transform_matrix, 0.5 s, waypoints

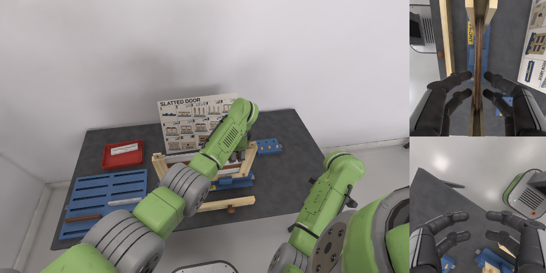R 300 -463 918, -5 -11 -99, -58 82 -6, 25, tips 18 -20 131, 18 20 131, -18 20 130, -18 -20 131. L 524 -199 960, 0 1 -100, 100 0 0, 20, tips 18 18 146, 18 -18 147, -18 -18 147, -18 18 147. Base. Head -9 52. Camera 108 -14 1643, 61 -9 -78, -15 -99 0
right matrix: -0.816 -0.575 -0.054 0.300 -0.568 0.816 -0.106 -0.463 0.105 -0.056 -0.993 0.918; gripper: 0.025; thumb: 0.018 -0.020 0.131; index: 0.018 0.020 0.131; middle: -0.018 0.020 0.130; ring: -0.018 -0.020 0.131
left matrix: -0.003 1.000 0.003 0.524 1.000 0.003 0.005 -0.199 0.005 0.003 -1.000 0.960; gripper: 0.020; thumb: 0.018 0.018 0.146; index: 0.018 -0.018 0.147; middle: -0.018 -0.018 0.147; ring: -0.018 0.018 0.147
base: 0.000 0.000 0.000
head: -0.150 0.900

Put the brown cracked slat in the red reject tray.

right matrix: -0.816 -0.575 -0.052 0.300 -0.568 0.816 -0.108 -0.463 0.105 -0.059 -0.993 0.918; thumb: 0.018 -0.021 0.130; middle: -0.018 0.019 0.131
left matrix: 0.000 1.000 -0.008 0.525 1.000 0.000 0.007 -0.199 0.007 -0.008 -1.000 0.960; gripper: 0.000; thumb: 0.018 0.009 0.146; index: 0.018 -0.009 0.147; middle: -0.018 -0.009 0.147; ring: -0.018 0.009 0.147
